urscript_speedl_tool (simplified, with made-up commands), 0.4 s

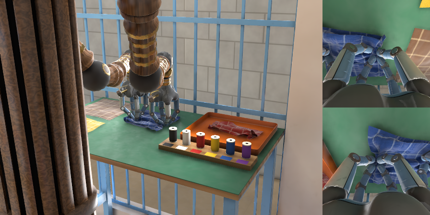R 3 622 1575, 0 100 0, -24 0 97, 16, tips 0 -18 177, 16 0 176, 0 17 176, -16 0 176. L -138 621 1661, 1 100 1, -97 1 -24, 8, tips 0 15 177, 29 0 177, 0 -13 177, -17 0 177. Base. Camera 618, -1 33 94, 100 2 0

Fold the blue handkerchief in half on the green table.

right: speedl(in_tool([0.001, -0.001, -0.004, 0.00, 0.00, 0.00]), a=5)
right: rq_move(227)
right: set_thumb([0.000, -0.003, 0.002])
right: set_index([0.005, 0.000, 0.005])
right: set_middle([0.001, 0.004, 0.003])
right: set_ring([-0.002, 0.000, 0.003])
left: speedl(in_tool([-0.001, 0.000, -0.005, 0.00, 0.00, 0.00]), a=5)
left: rq_move(240)
left: set_thumb([0.000, 0.000, 0.000])
left: set_index([0.005, 0.000, 0.002])
left: set_middle([0.000, -0.003, 0.002])
left: set_ring([-0.004, 0.000, 0.003])
set_base([0.000, 0.000, 0.000])
